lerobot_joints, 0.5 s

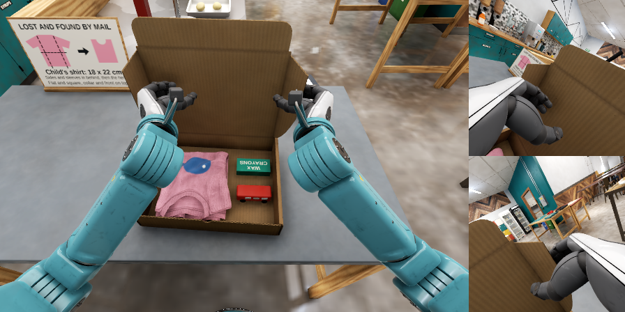R joints 30 18 -41 125 -29 -81 128, 553 -117 247, 82 47 -31, 50 -87 0, 39, tips 16 20 124, 21 73 125, 4 75 125. L joints 28 13 -37 124 -31 -78 123, 560 117 249, 83 -46 -31, -49 -87 0, 40, tips 15 -19 125, 21 -74 125, 4 -74 126. Torso joints 310. Base. Head 0 52. Camera 142 0 559, 62 0 -79, 0 -100 0
{"right_j1.pos": 30.4, "right_j2.pos": 18.2, "right_j3.pos": -41.4, "right_j4.pos": 125.0, "right_j5.pos": -28.8, "right_j6.pos": -81.4, "right_j7.pos": 128.1, "right_grip.pos": 41, "right_thumb_x.pos": 15.6, "right_thumb_y.pos": 19.6, "right_thumb_z.pos": 124.5, "right_index_x.pos": 20.9, "right_index_y.pos": 73.3, "right_index_z.pos": 125.4, "right_middle_x.pos": 4.0, "right_middle_y.pos": 74.6, "right_middle_z.pos": 125.3, "left_j1.pos": 27.5, "left_j2.pos": 13.1, "left_j3.pos": -36.9, "left_j4.pos": 123.5, "left_j5.pos": -31.2, "left_j6.pos": -78.2, "left_j7.pos": 123.2, "left_grip.pos": 42, "left_thumb_x.pos": 14.9, "left_thumb_y.pos": -19.3, "left_thumb_z.pos": 124.6, "left_index_x.pos": 21.3, "left_index_y.pos": -74.3, "left_index_z.pos": 125.3, "left_middle_x.pos": 3.8, "left_middle_y.pos": -74.2, "left_middle_z.pos": 125.8, "t1.pos": 310.2, "forward.pos": 0.0, "left.pos": 0.0, "turn_left.pos": 0.0, "pan.pos": 0.1, "tilt.pos": 52.0}

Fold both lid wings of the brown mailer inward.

{"right_j1.pos": 28.4, "right_j2.pos": 19.9, "right_j3.pos": -41.5, "right_j4.pos": 128.5, "right_j5.pos": -29.0, "right_j6.pos": -81.9, "right_j7.pos": 128.1, "right_grip.pos": 27, "right_thumb_x.pos": 15.7, "right_thumb_y.pos": 31.1, "right_thumb_z.pos": 122.5, "right_index_x.pos": 20.9, "right_index_y.pos": 66.4, "right_index_z.pos": 124.0, "right_middle_x.pos": 4.0, "right_middle_y.pos": 71.3, "right_middle_z.pos": 124.0, "left_j1.pos": 25.4, "left_j2.pos": 16.6, "left_j3.pos": -35.2, "left_j4.pos": 127.3, "left_j5.pos": -27.6, "left_j6.pos": -76.7, "left_j7.pos": 122.3, "left_grip.pos": 29, "left_thumb_x.pos": 15.5, "left_thumb_y.pos": -26.1, "left_thumb_z.pos": 124.1, "left_index_x.pos": 21.3, "left_index_y.pos": -70.6, "left_index_z.pos": 125.3, "left_middle_x.pos": 3.8, "left_middle_y.pos": -69.6, "left_middle_z.pos": 124.8, "t1.pos": 310.2, "forward.pos": -0.1, "left.pos": 0.0, "turn_left.pos": 0.0, "pan.pos": 0.1, "tilt.pos": 52.0}
